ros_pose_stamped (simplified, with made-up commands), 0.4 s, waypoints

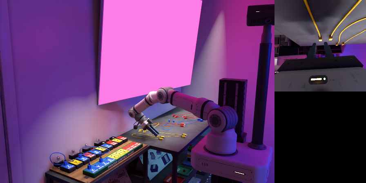R -227 -511 46, -15 76 -64, -98 -19 0, 25. Base. Camera 1287 278 654, -83 -52 -18, -53 85 0
pose: {position: {x: -0.2267, y: -0.5113, z: 0.0459}, orientation: {x: -0.698, y: 0.575, z: 0.329, w: 0.271}}
gripper: {position: 0.0248}
base: {forward: 0.0000, left: 0.0000, turn_left: 0.000}

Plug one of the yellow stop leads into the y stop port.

pose: {position: {x: -0.2328, y: -0.4870, z: 0.0164}, orientation: {x: -0.699, y: 0.577, z: 0.327, w: 0.268}}
base: {forward: -0.0001, left: 0.0000, turn_left: 0.000}
